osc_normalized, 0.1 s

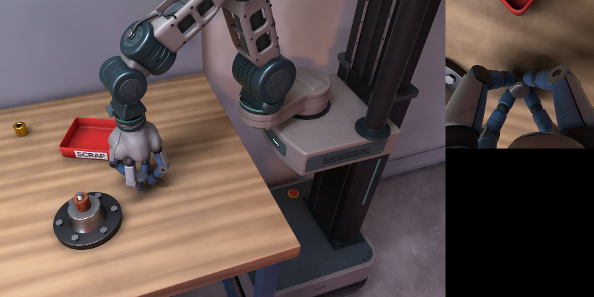R 534 144 26, 0 0 -100, -90 44 0, 23, tips 0 -21 157, 21 0 157, 0 21 158, -21 0 157. Base. Camera 561 798 704, -23 -69 -68, -95 32 0

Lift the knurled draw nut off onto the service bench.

[-0.001, 0.000, 0.006, 0.000, 0.000, -0.009, 0.74, 0.000, -0.026, 0.006, 0.038, 0.000, 0.013, 0.000, 0.044, 0.013, -0.038, 0.000, 0.013, 0.000, 0.000, 0.000]
